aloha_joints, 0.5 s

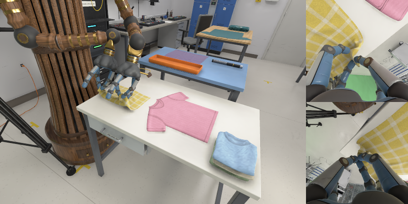R joints -20 8 -43 92 -17 -114 34, 405 64 779, 18 -43 -89, 93 38 0, 0, tips 0 -8 181, 17 0 180, 0 9 180, -116 0 177. L joints 84 27 -110 103 42 -71 -130, 560 121 779, 18 -42 -89, 92 38 0, 0, tips 0 -1 176, 43 0 179, 1 -18 175, -116 0 177. Torso joints 478. Base. Camera 1191 -205 1231, -63 53 -57, 61 79 6
[1.463, 0.477, -1.924, 1.794, 0.740, -1.238, -2.274, 0.00, 0.000, -0.001, 0.176, 0.043, 0.000, 0.179, 0.001, -0.018, 0.175, -0.116, 0.000, 0.177, -0.342, 0.141, -0.743, 1.598, -0.304, -1.995, 0.593, 0.00, 0.000, -0.008, 0.181, 0.017, 0.000, 0.180, 0.000, 0.009, 0.180, -0.116, 0.000, 0.177, 0.478, 0.000, 0.000, 0.000]

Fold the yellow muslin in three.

[1.564, 0.494, -1.984, 1.778, 0.854, -1.132, -2.377, 0.00, 0.000, -0.021, 0.160, 0.044, 0.000, 0.180, 0.000, 0.010, 0.156, -0.115, 0.000, 0.178, -0.755, 0.161, -0.345, 1.505, -0.428, -2.012, 0.585, 0.00, 0.000, 0.021, 0.159, 0.014, 0.000, 0.179, 0.000, -0.031, 0.148, -0.116, 0.000, 0.177, 0.478, 0.000, 0.000, 0.000]
